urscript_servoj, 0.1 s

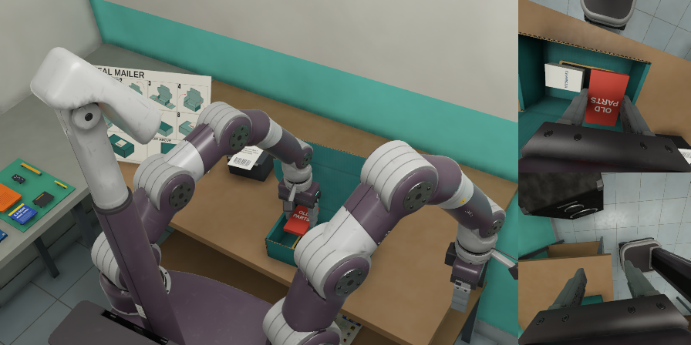R joints 32 24 11 109 0 37 -123, 376 -387 239, -1 1 -100, -100 -1 1, 68. L joints -16 50 16 78 0 36 18, 513 60 117, 0 0 -100, -3 100 0, 56. Torso joints 782. Base. Camera -414 -498 1311, 59 43 -69, 50 -86 -11
servoj([0.5605, 0.4189, 0.1878, 1.8973, 0.0023, 0.6462, -2.1395]) # right
rq_move(70) # right
servoj([-0.2766, 0.8730, 0.2852, 1.3528, -0.0050, 0.6281, 0.3064]) # left
rq_move(103) # left
set_torso([0.782])
set_base([0.000, 0.000, 0.0000])

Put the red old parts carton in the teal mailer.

servoj([0.5617, 0.4197, 0.1877, 1.8965, 0.0033, 0.6466, -2.1416]) # right
servoj([-0.2741, 0.8733, 0.2840, 1.3513, 0.0024, 0.6314, 0.2989]) # left
rq_move(129) # left
set_base([0.000, 0.000, 0.0001])
